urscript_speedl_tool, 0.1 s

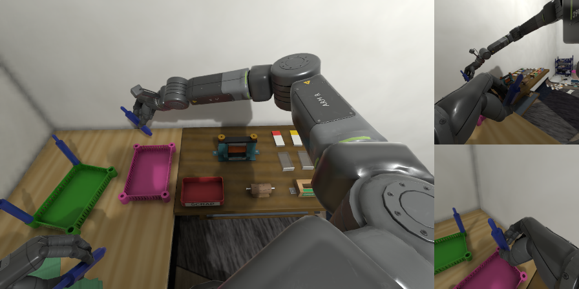R -267 478 535, -50 85 -17, -49 -12 86, 17, tips 15 30 124, 22 62 126, 4 61 125, -13 55 121, -28 57 110. L -261 458 92, 63 76 14, -41 48 -78, 17, tips 15 -30 124, 21 -62 125, 4 -62 125, -12 -57 122, -28 -59 109. Base. Head -36 48. Camera 694, 0 75 67, 100 0 0

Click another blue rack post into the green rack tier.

speedl(in_tool([0.000, 0.000, 0.000, 0.00, 0.00, 0.00]), a=5) # right
rq_move(249) # right
set_thumb([0.000, 0.000, 0.000]) # right
set_index([0.000, 0.000, 0.000]) # right
set_middle([0.000, 0.000, 0.000]) # right
set_ring([0.000, 0.000, 0.000]) # right
set_little([0.000, 0.000, 0.000]) # right
speedl(in_tool([0.000, 0.000, 0.000, 0.00, 0.00, 0.00]), a=5) # left
rq_move(249) # left
set_thumb([0.000, 0.000, 0.000]) # left
set_index([0.000, 0.000, 0.000]) # left
set_middle([0.000, 0.000, 0.000]) # left
set_ring([0.000, 0.000, 0.000]) # left
set_little([0.000, 0.000, 0.000]) # left
set_base([0.025, -0.022, -0.14])
set_head([0.00, 0.00])
